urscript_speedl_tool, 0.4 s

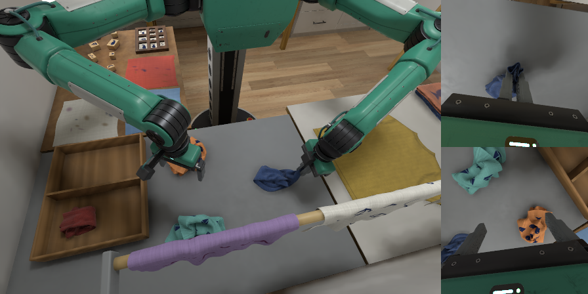R -94 527 250, 0 100 0, -93 0 36, 107. L 302 646 305, -17 99 -2, 17 1 -99, 8. Base. Camera 719, 2 85 52, 100 -3 0

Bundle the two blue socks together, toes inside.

speedl(in_tool([0.000, 0.001, 0.000, 0.00, 0.00, 0.00]), a=5) # right
rq_move(6) # right
speedl(in_tool([-0.065, -0.003, -0.001, -0.01, 0.66, 0.04]), a=5) # left
rq_move(243) # left
set_base([0.000, 0.000, 0.000])
